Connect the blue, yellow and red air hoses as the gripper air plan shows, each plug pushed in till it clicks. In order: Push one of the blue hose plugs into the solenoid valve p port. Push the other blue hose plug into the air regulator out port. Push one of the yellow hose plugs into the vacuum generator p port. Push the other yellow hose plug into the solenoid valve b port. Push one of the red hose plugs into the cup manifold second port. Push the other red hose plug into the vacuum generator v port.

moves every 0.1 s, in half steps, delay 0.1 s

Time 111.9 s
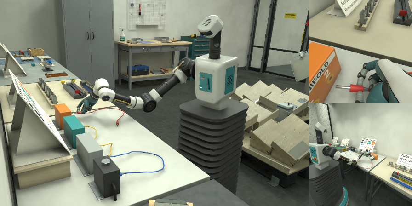C518 R395642620464585461450518585003t516533608i524556609m507545562r490543555l478542551e493630649

R504496501502502499500
R504498501503508497500t504509494
R502498501506514493500
R502496499506520491500
R502494499507524487500
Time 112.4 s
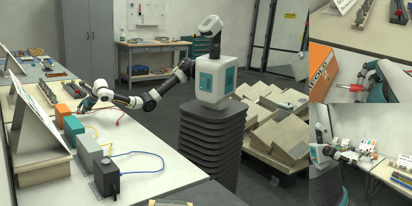C518 R395642621464587465456517588003t517533608i524556609m507545563r490543555l478542551e493628646

R502496499507526487500
R501496498507524487500
R499496498507520489500t504509494i497488492
R499496498504512493500
R496498499503506497500
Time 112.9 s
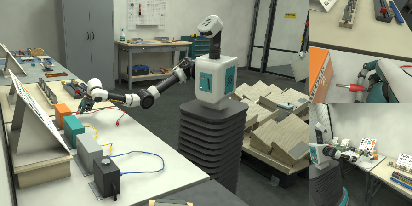C518 R395642620468592477475515596003t517533607i523556609m507545563r490543555l478542551e490620637

hold
hold
hold
R501496496500496500500
R500496494500492500500
